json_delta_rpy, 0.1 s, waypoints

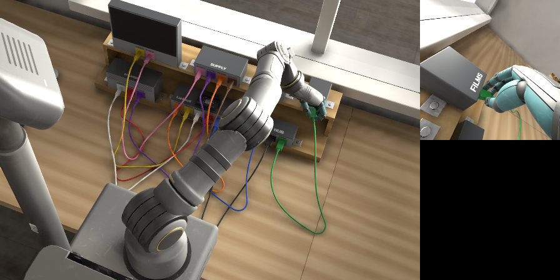R 589 -192 918, 10 -9 -99, -10 -99 8, 8, tips 6 37 101, 21 56 106, 3 59 107. Base. Camera -395 -268 2160, 53 19 -83, 39 -92 4

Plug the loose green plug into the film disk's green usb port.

{"arm": {"position": {"x": 0.1, "y": 0.5, "z": 0.8}, "rotation": {"roll": 0.2, "pitch": -0.5, "yaw": 0.9}, "grip": 0.00, "thumb": {"thumb_x": 14.7, "thumb_y": 38.4, "thumb_z": -32.8}, "index": {"index_x": -5.1, "index_y": -30.8, "index_z": -15.5}, "middle": {"middle_x": 0.0, "middle_y": -32.5, "middle_z": -19.0}}, "base": {"forward": 0.1, "left": 0.1, "turn_left": 0.0}}
